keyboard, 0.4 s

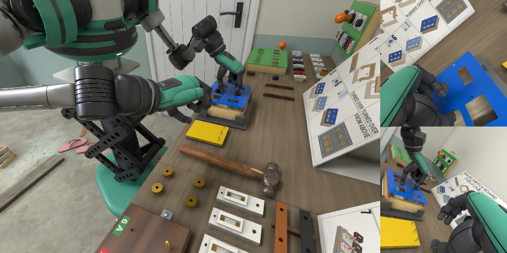R 7 234 351, 39 87 31, 69 -50 52, 34, tips 15 23 124, 24 71 126, 6 71 125, -10 41 66, -21 39 59. L 135 308 586, 1 100 1, -93 0 38, 17, tips 15 -24 124, 15 -67 125, 6 -45 63, -10 -43 56, -22 -42 51. Base. Camera 1185, -1 62 78, 100 2 0

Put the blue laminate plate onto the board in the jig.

L> f5 s1 i2 l1 x15
